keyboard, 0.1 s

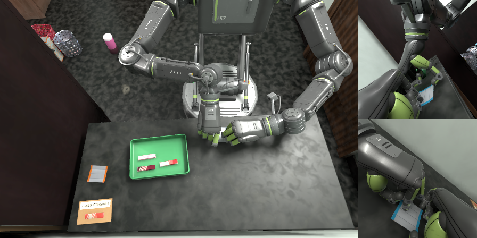R 61 731 297, 1 100 -9, -5 -9 -99, 31, tips 15 15 107, 16 77 107, 6 44 75, -10 40 66, -21 39 60. L 100 723 287, -60 80 -6, 79 60 8, 0, tips 21 -44 80, 17 -48 124, 6 -43 74, -10 -40 67, -22 -39 60. Base. Camera 1512, -8 89 45, 100 9 0

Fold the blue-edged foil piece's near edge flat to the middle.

R> r2 s1 x1
